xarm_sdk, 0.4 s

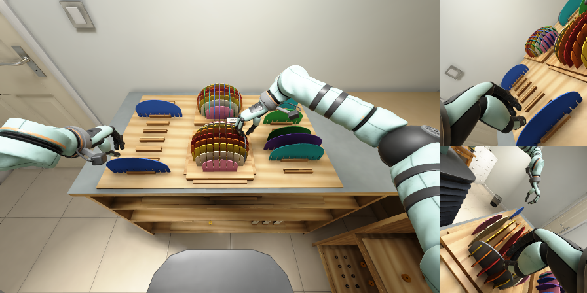R 518 -85 965, -6 10 -99, -13 99 10, 6, tips 13 30 104, 18 49 105, 4 48 104. L 418 294 1003, 12 -1 -99, -99 0 -12, 9, tips 13 -24 105, 19 -46 104, 4 -45 101. Base. Head 0 45. Camera 135 1 1369, 62 0 -78, 0 -100 0
right.set_servo_cartesian([518.2, -85.3, 965.0, 174.0, -2.8, -172.1])
right.set_gripper_position(61)
right.move_thumb(13.0, 29.9, 103.7)
right.move_index(18.1, 49.0, 104.6)
right.move_middle(4.0, 47.6, 104.3)
left.set_servo_cartesian([417.7, 293.9, 1002.7, -173.2, -0.3, -89.9])
left.set_gripper_position(93)
left.move_thumb(12.9, -24.4, 104.5)
left.move_index(19.2, -46.3, 103.9)
left.move_middle(4.1, -45.4, 101.4)
base.move(0.0, 0.0, 0.0)
head.move(0.0, 44.5)

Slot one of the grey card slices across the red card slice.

right.set_servo_cartesian([518.2, -85.3, 964.6, 174.1, -2.8, -172.1])
right.set_gripper_position(122)
right.move_thumb(13.1, 30.9, 103.2)
right.move_index(18.5, 55.9, 105.4)
right.move_middle(5.4, 53.5, 103.8)
left.set_servo_cartesian([417.7, 293.8, 1002.8, -173.2, -0.3, -89.9])
left.set_gripper_position(88)
left.move_thumb(12.8, -24.5, 104.5)
left.move_index(19.0, -45.8, 103.5)
left.move_middle(4.1, -45.6, 100.6)
base.move(0.1, 0.0, 0.0)
head.move(0.0, 44.4)
